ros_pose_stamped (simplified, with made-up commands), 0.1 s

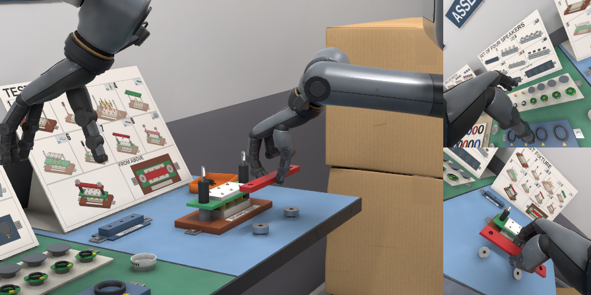R 373 -418 95, 1 0 -100, 93 -37 1, 19, tips 17 29 123, 25 65 124, 6 65 124, -13 41 58. L 605 -30 217, 0 0 -100, -100 1 0, 96, tips 17 13 122, 29 -106 123, 6 -107 125, -18 -107 121. Camera 181 862 419, 21 -96 -20, -98 -21 -3
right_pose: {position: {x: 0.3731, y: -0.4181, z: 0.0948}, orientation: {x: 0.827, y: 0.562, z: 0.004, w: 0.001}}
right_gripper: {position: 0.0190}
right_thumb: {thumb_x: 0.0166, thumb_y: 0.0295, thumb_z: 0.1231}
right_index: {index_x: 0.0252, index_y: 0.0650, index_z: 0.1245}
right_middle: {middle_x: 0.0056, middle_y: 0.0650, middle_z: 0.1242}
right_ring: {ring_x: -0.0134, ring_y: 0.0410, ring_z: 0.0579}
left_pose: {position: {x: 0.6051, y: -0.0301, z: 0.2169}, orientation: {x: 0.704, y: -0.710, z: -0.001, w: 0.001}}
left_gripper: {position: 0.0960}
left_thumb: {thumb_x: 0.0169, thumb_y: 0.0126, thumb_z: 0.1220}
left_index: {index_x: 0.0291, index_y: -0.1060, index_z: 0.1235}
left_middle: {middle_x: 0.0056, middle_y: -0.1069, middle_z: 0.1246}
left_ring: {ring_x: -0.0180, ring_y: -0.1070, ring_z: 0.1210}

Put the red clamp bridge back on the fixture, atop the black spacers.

right_pose: {position: {x: 0.4025, y: -0.4289, z: 0.1314}, orientation: {x: 0.826, y: 0.564, z: 0.004, w: 0.001}}
right_gripper: {position: 0.0044}
right_thumb: {thumb_x: 0.0186, thumb_y: 0.0439, thumb_z: 0.1189}
right_index: {index_x: 0.0242, index_y: 0.0580, index_z: 0.1225}
right_middle: {middle_x: 0.0056, middle_y: 0.0589, middle_z: 0.1221}
right_ring: {ring_x: -0.0133, ring_y: 0.0415, ring_z: 0.0574}
left_pose: {position: {x: 0.6055, y: -0.0302, z: 0.2165}, orientation: {x: 0.704, y: -0.710, z: -0.001, w: 0.001}}
